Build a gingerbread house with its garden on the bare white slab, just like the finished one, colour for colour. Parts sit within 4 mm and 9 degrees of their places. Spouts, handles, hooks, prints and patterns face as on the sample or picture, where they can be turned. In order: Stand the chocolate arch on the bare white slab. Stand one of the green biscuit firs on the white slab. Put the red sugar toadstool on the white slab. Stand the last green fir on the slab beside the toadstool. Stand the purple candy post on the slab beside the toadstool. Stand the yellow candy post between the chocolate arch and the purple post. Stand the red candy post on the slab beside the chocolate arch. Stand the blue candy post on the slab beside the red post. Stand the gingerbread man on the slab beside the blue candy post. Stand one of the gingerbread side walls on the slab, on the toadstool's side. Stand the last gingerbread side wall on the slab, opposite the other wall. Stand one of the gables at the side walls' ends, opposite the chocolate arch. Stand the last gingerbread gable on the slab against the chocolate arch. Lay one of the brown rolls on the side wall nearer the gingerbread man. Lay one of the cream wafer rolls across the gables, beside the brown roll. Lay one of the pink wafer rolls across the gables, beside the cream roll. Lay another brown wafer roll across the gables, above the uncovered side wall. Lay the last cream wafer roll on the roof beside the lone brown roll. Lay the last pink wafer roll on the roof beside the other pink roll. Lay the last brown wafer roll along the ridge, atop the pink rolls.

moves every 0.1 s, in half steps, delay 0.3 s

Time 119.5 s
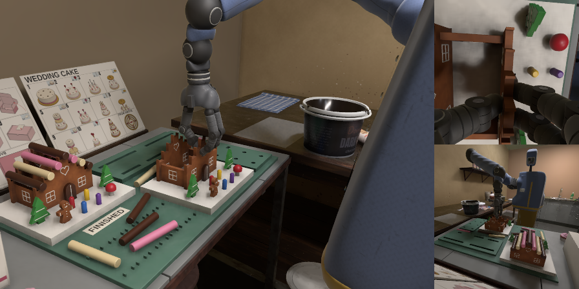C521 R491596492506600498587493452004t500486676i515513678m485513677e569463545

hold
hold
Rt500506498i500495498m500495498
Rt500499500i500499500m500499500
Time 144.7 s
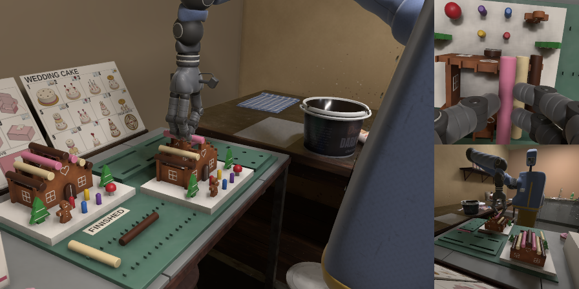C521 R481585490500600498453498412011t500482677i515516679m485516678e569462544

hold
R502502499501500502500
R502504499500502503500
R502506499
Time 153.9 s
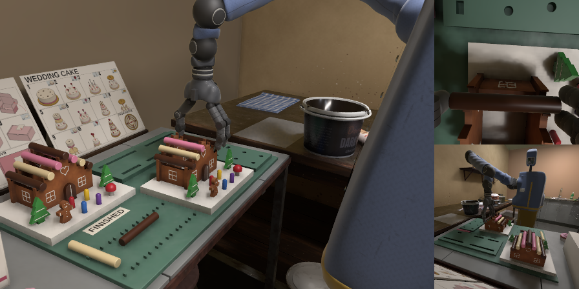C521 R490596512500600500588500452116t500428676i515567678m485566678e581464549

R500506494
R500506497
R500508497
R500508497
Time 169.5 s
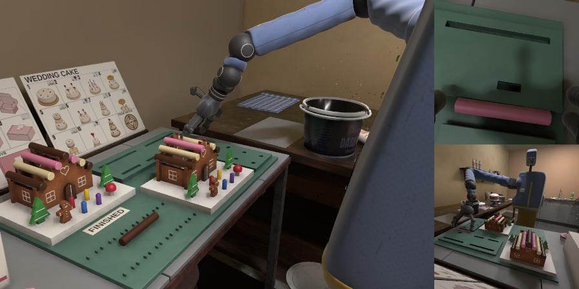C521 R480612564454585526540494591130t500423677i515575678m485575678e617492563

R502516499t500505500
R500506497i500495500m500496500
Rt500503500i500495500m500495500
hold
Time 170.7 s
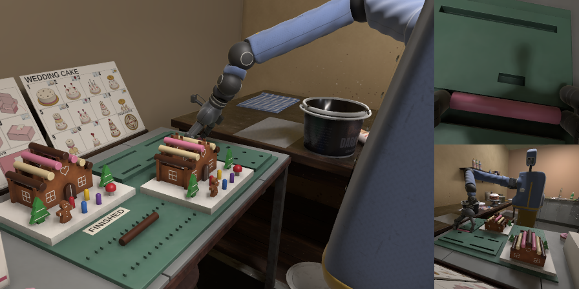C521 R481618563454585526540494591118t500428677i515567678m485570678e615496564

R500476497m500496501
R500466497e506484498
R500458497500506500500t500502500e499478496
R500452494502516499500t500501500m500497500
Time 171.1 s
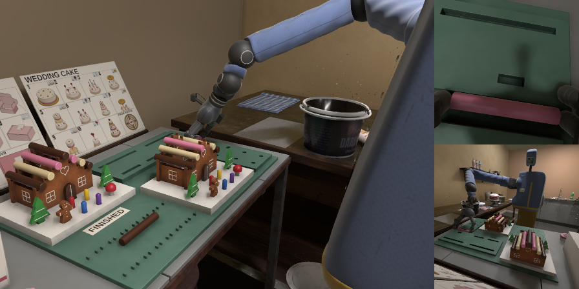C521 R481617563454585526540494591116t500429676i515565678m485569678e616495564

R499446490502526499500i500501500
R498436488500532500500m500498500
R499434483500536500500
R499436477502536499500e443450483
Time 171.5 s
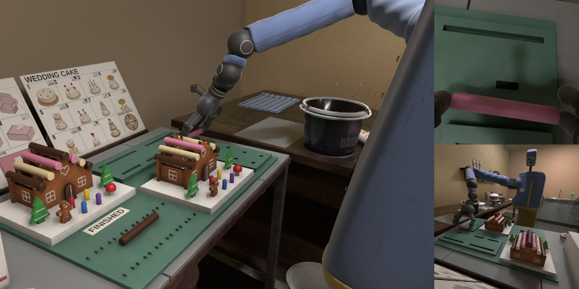C521 R481608563456585530547493588116t500429676i515565678m485569678e615490563

R500436469500536497500e438446479
R500440463500538497500t500501500e432446476
R501450455502538499500
R502456446502536499500
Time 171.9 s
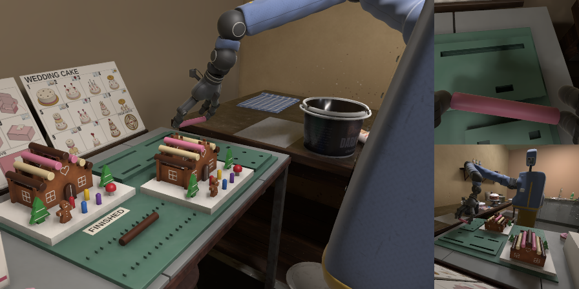C521 R481594560465585540568494573116t500429676i515566678m485569678e606481560

R501466439500536497500e413446459
R500474435500536497500e401422439
R500482432500536497500e395416426
R503486429500538497500e400428425
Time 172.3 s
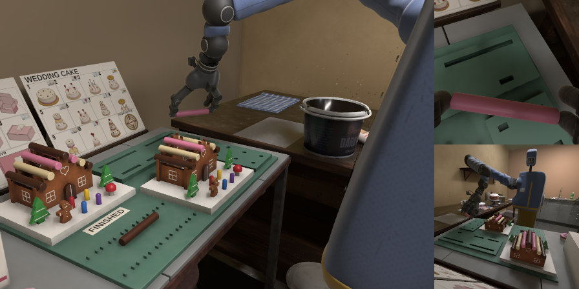C521 R482584548478585548587495549116t500428676i515566678m485569678e586466552

R504490431499538498500e408436423
R503494432499536498500e413448422
R503492432500534497500e416450417
R501492431500536497500e418446407
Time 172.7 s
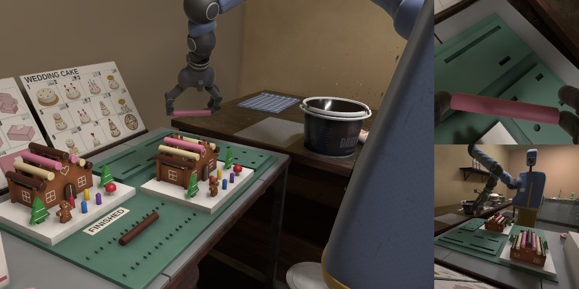C521 R482581536491585552596494526116t500428676i515566678m485569678e570452539

R501492431499536498500e428458415
R501494431499536498500e439478434
R504500434499536498500e440482433
R502504435500534500500e444492440
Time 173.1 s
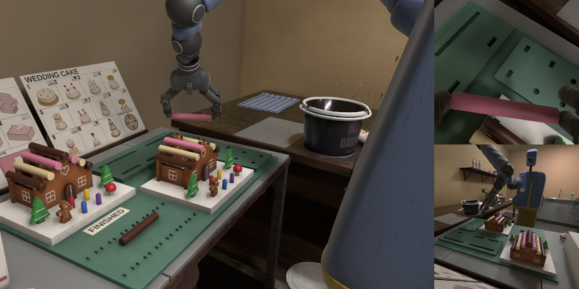C521 R483580522505585553600494500116t500428676i515566678m485569678e552439520

R501510439500534500500e450512463
R501522452499530498500e457530484
R501526470499522498500
R501526486500512500500
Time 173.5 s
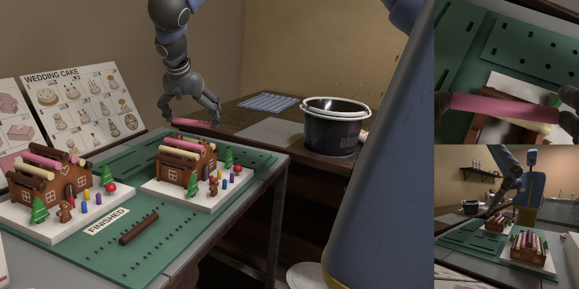C521 R483580507519585550596495473116t500428676i515566678m485569678e539434505

R500516494500504500500
hold
hold
R499498496
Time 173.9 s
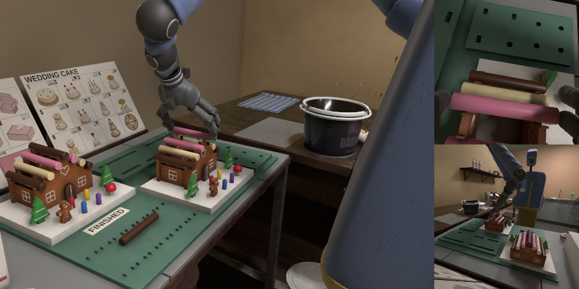C521 R484586502526585546591494460116t500428676i515566678m485569678e532440502

hold
R500498497
hold
R502498499
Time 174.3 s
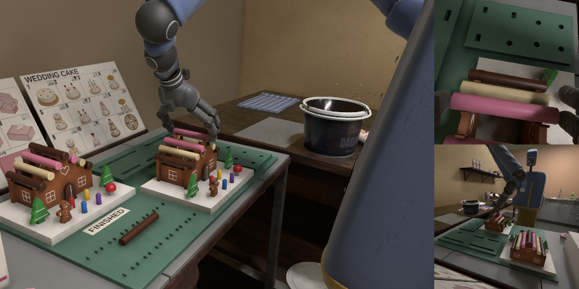C521 R484587502526585546591494460116t500428676i515566678m485569678e531441502

hold
hold
hold
R502498496500502500500
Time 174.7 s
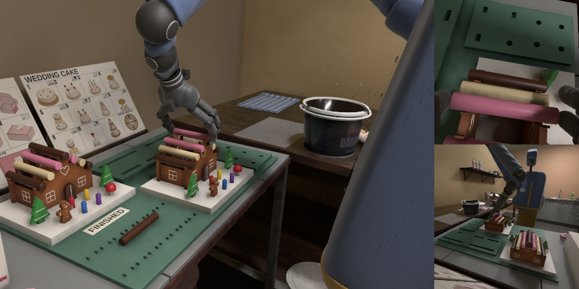C521 R484587502526585546591494460116t500428676i515566678m485569678e531441502

R502502496
R502504496
R500506497
R500508497
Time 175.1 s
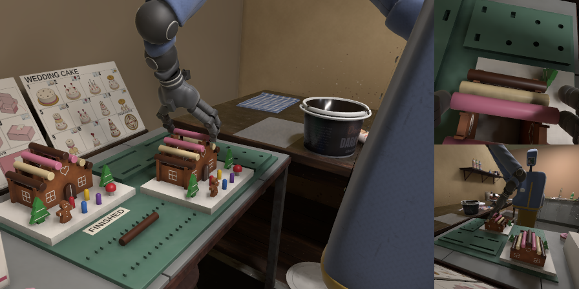C521 R484587502526585546591494459116t500428676i515566678m485569678e531441503

R500508497
R500506497
R500504497
hold
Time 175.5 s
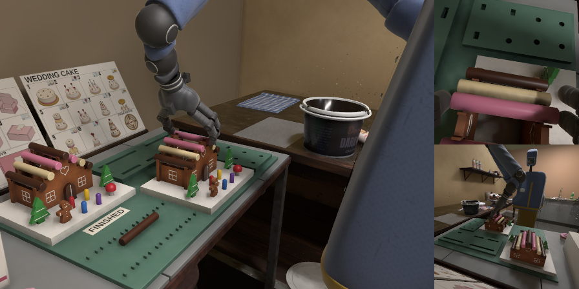C521 R484589502526585546591494459116t500428676i515566678m485569678e530442503

hold
hold
Rt500501500m500499500
R502496499t500501500m500500501
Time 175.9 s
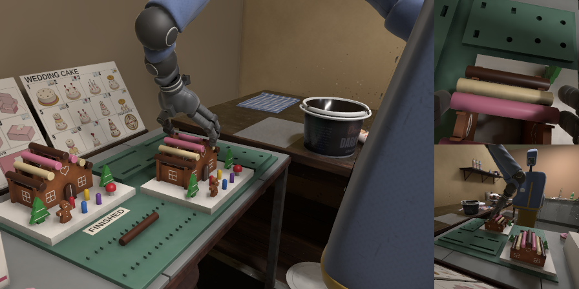C521 R484590502526585546591494459116t500428676i515566678m485569678e530443503

Rt500498500i500502500m500502500
R500494497t500497500i500503500m500503500
Rt500495500i500505500m500504500
R500492497t500493500i500509500m500507500
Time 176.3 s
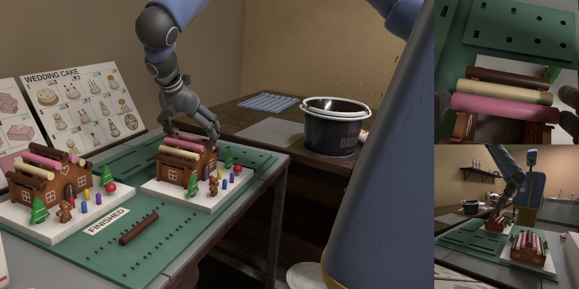C521 R484590502526585546591494459117t500429676i515566678m485570678e530443503

R500486497t500496500m500505500
R502478496
R499462493498500504500
R497450484494500508500e535468507
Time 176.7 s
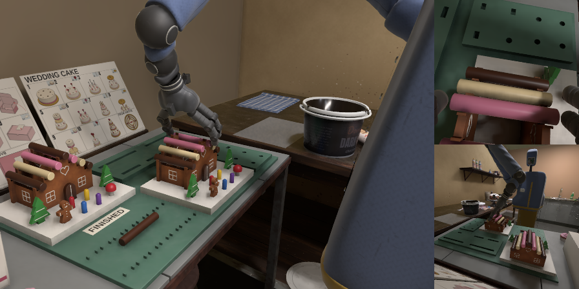C521 R484589502526585546591494459129t500422676i515573678m485575678e530443503

R489448457491500511500
R480456430489500512500t500507501i500496500m500496500
R474480420489500512500t500515501i500488500m500488500
R472502421489502512500t500514500m500488500
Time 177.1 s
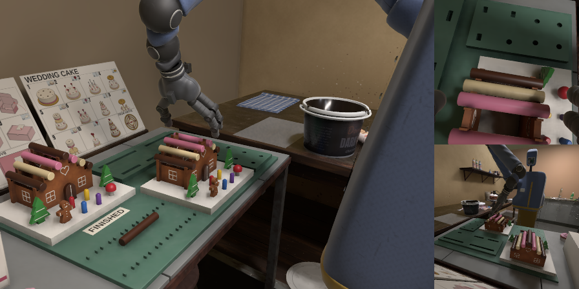C521 R483581500523587543591496459132t500422676i515576678m485576678e535437504

R476516423488502510500t500508500i500488500m500488500e483516499
R478518424489500512500t500503500i500488500m500488500
R478518424489500512500t500502500i500488500m500488500
R478520424489500512500t500505500i500488500m500488500
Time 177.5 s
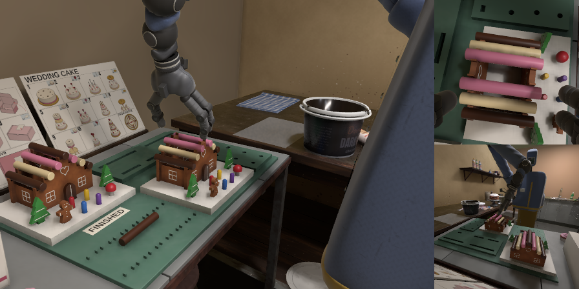C521 R477578483515592536591502459108t500435677i515565678m485566678e537435503

R476522423489500512500t500508500i500488500m500488500
R478522424489500509500t500509500i500488500m500488500e476524497
R478520424488500510500t500509500i500488500m500488500e476524494
R476520423489500512500t500508500i500488500m500488500
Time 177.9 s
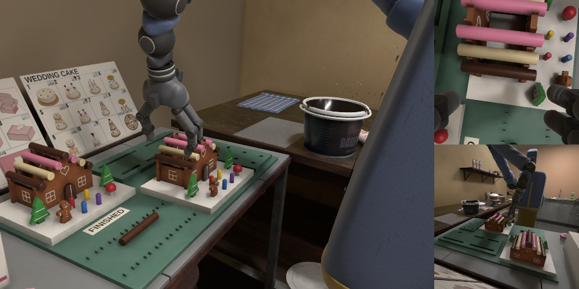C521 R472583466506595529591507459091t500439677i515552678m485552678e533439502

R478524424489500512500t500511500i500488500m500488500
R479530429489500512500t500511500i500488500m500488500
R480538433489500512500t500512500i500488500m500488500
R482544439489500512500t500512500i500495500m500490500e472542501
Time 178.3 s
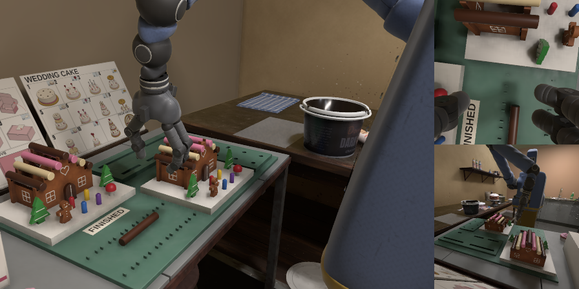C521 R467589450499598522590510458066t500449677i515538678m485538678e527443500

R486550449489500512500t500513500i500495500m500495500
R490554461491500511500t500513500i500496500m500496500
R494554474491500511500t500502499i500497499
R496548483492500509500t500502499i500495499m500496499
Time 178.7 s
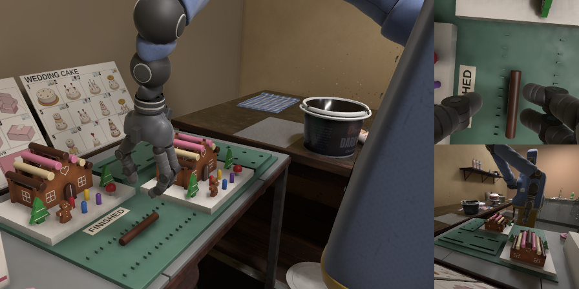C521 R462598436491599514589515457040t500464677i515526678m485525678e520452499

R499538490t500501500i500499500m500499500
R502524496t500506500i500498500m500498500e493518504
R500510497498500501500m500499500
Rt500503500i500501500m500501500
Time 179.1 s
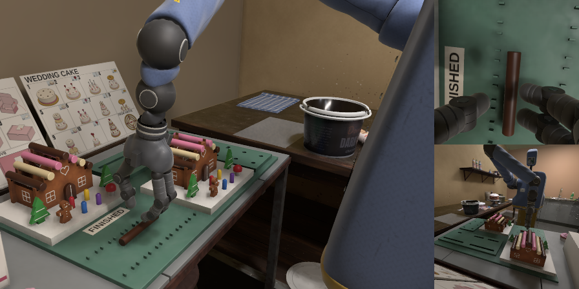C521 R460610431484598509588518456029t500470676i515522678m485522678e515462501

Rt500501500
hold
R500500497
R499510496
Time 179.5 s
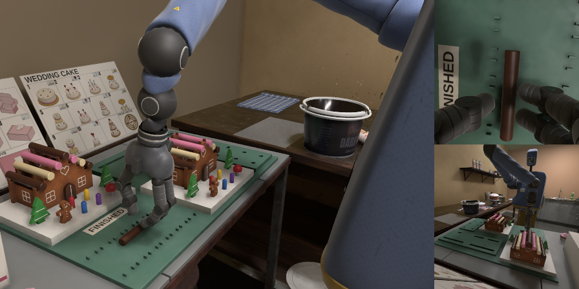C521 R460612431484598508588518455023t500476676i515522678m485521678e514465502

R499522496502502499500
R499528496
R497526497t500504500i500496500m500496500
R499516498m500495500
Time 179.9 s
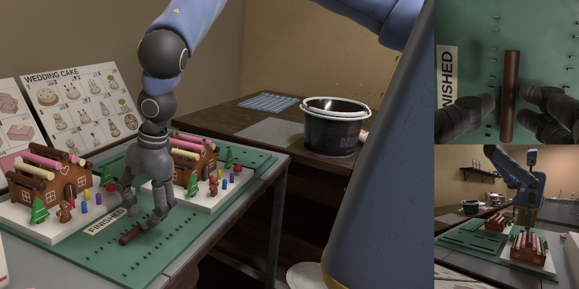C521 R460614431484598508588518455024t500476676i515523678m485522678e514465502

R502506499t500505500i500496500
Rt500505500i500496500m500495500
R500502497i500496500m500495500
Rt500501500i500496500m500495500
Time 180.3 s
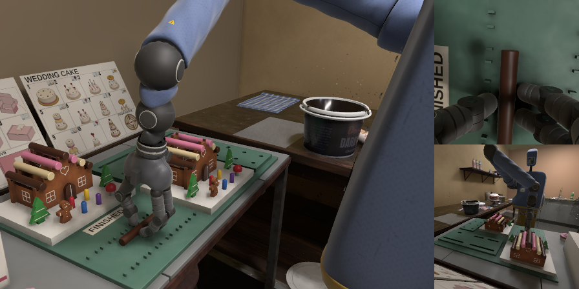C521 R460618430484598508587518455018t500479676i515520678m485519678e511470501

Rt500502499i500500499m500499499
R500502497t500503499i500499499m500499499
R500496497
R500488497t500504499i500498500m500498499
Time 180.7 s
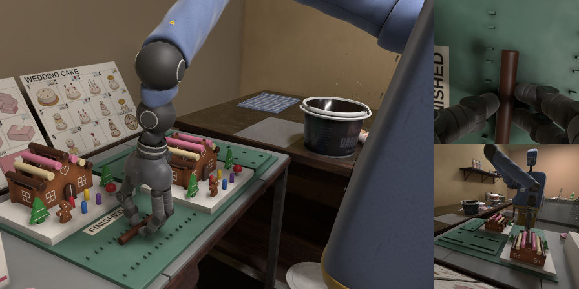C521 R460618430484598509587518455014t500480677i515517678m485516679e511470501

R500474497
R502462499
R502452499500510500500e517468501
R502444499497522500500e518466500
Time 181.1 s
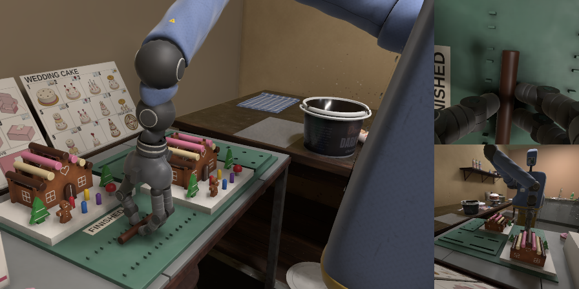C521 R460617430484598509587518455014t500481677i515518678m485517678e512469501

R503438503496530498500
R502432509496534498500
R506432516496536498500
R508434522495536497500
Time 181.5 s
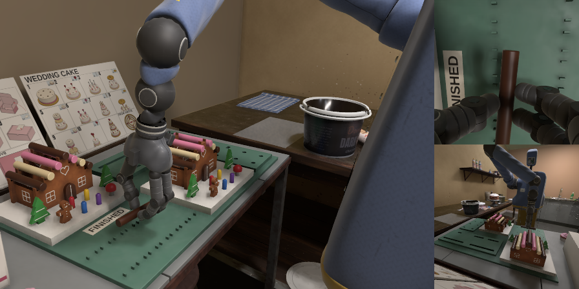C521 R460606431485598509582517445013t500481677i515518678m485517678e515462501

R512440529495536497500e542472528
R514446541497536497500
R517454548497536497500
R520464554496536498500
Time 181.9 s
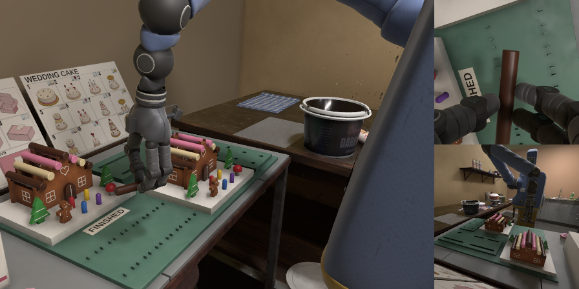C521 R462592435489599508564513424013t500481677i515518678m485517678e523455506

R519476560496534498500
R521484561496534498500e549506548
R522488563496536498500e550504547
R522488563496536498500e552508545
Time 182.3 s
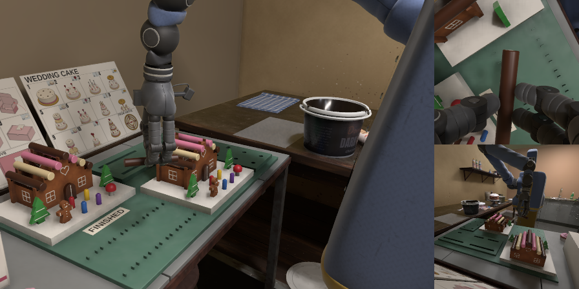C521 R466583447492599508541510409013t500481677i515518678m485517678e534451514

R523490564496536498500e552512545
R523492564496536498500e552514545
R523490564496534498500e552514543
R522490563496534498500e552516540
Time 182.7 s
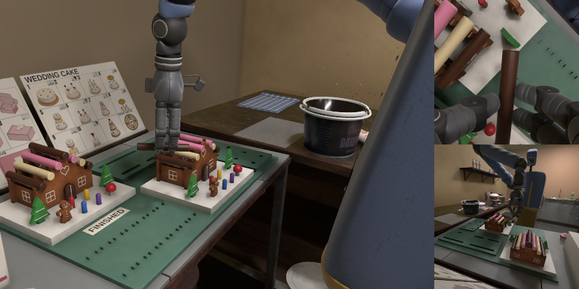C521 R471581461495600505515506401013t500481677i515518678m485517678e545452525

R522490563496536498500e554516538
R523492564497536497500e555512537
R523494564497536497500e553514534
R522496563496534498500e553520534
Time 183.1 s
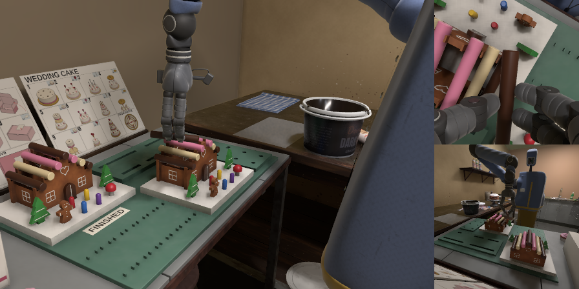C521 R476579476497600503488502401013t500481677i515518678m485517678e558454534

R519502557496532498500e548522532
R517508548496528498500e539522527
R510514528499518498500
R503518510502508499500
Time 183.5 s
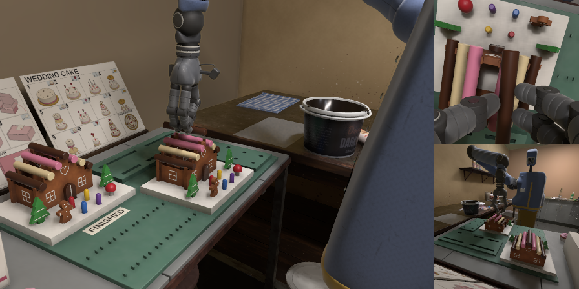C521 R481578491499600500462499407013t500481677i515518678m485517678e570457542

R499510498
hold
hold
R503498497
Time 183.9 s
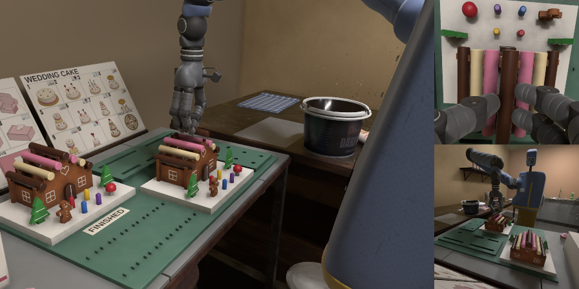C521 R483582496500600498452498412013t500481677i515518678m485517678e574461545

hold
R500498497
hold
R499498496
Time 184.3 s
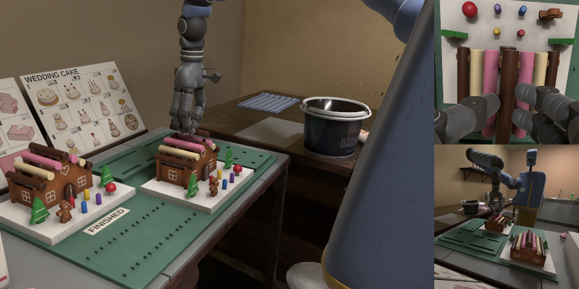C521 R483582496499600499452499412013t500481677i515518678m485517678e574461545

hold
hold
hold
R497500497500498500500i500497499
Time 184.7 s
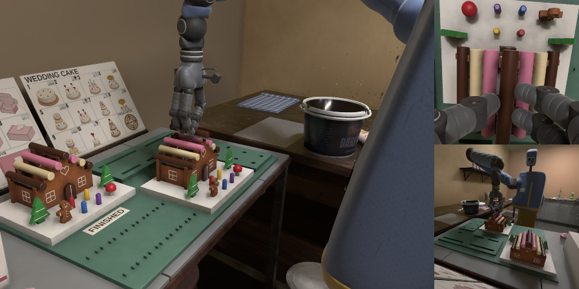C521 R483582496499600499452499412013t500481677i515518678m485517678e574461545

R497502497500496500500
R499506496500496500500
R499508496
R500508497
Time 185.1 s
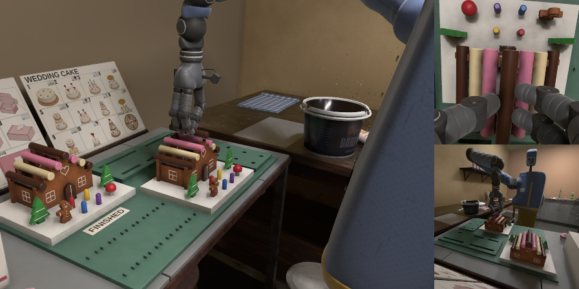C521 R482583496500600499453498412013t500481677i515518678m485517678e574461545

R500506497
R500506497
R500504497
R500502497
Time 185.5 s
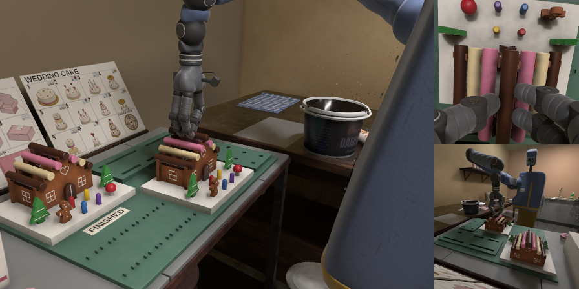C521 R482585496500600498454498411013t500481677i515517678m485517678e573462546

hold
hold
hold
R500496497t500501500i500499500m500499500
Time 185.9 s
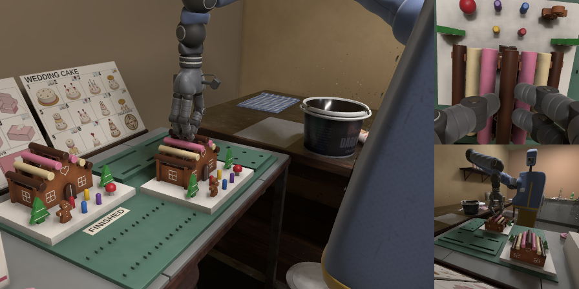C521 R482586496500600498454498411013t500481677i515517678m485517678e572463546

R500494497t500499500i500499500m500499500
R500494497t500498500i500502500m500502500
R500494497t500497500i500503500m500503500
R500486497t500496500i500505500m500505500
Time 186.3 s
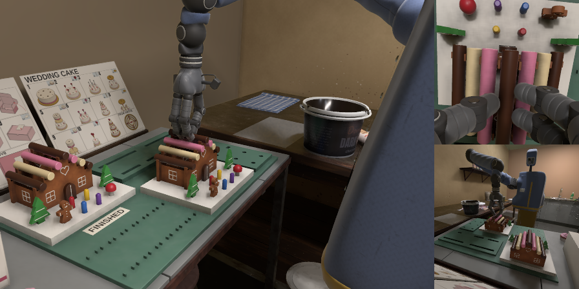C521 R482586496500600498454498411014t500481677i515518678m485517678e572463546

R500478497
R500466497m500503500
R502452496m500502500e513476494
R508432494e521464490
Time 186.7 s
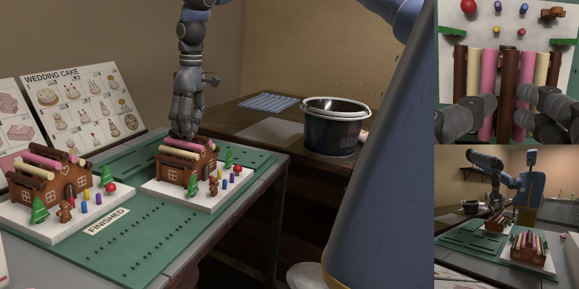C521 R482584496499600498454498411021t500477677i515521678m485520678e573463546

R517420489t500497500i500504500m500504500e529458488
R540430476t500488500i500512500m500512500
R562446465502500499500t500480500i500520500m500520500e547468497
R573462459t500475500i500525500m500525500e550448484
